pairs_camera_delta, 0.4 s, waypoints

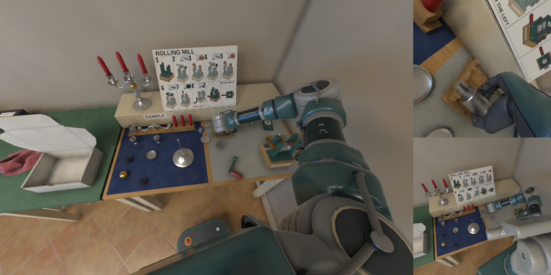R 102 -45 803, 34 50 79, -12 -81 57, 33, tips 15 23 125, 24 70 126, 7 72 125, -10 40 66, -21 39 60. Camera 664, 0 -58 -82

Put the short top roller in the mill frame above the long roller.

position x=+1 y=-11 z=-17 rotation rx=-0.1 ry=+0.0 rz=+0.0 grip=-17 thumb thumb_x=+3 thumb_y=+31 thumb_z=-12 index index_x=-2 index_y=-17 index_z=-6 middle middle_x=-1 middle_y=-18 middle_z=-6 ring ring_x=+0 ring_y=+0 ring_z=-5 little little_x=+1 little_y=+0 little_z=-4
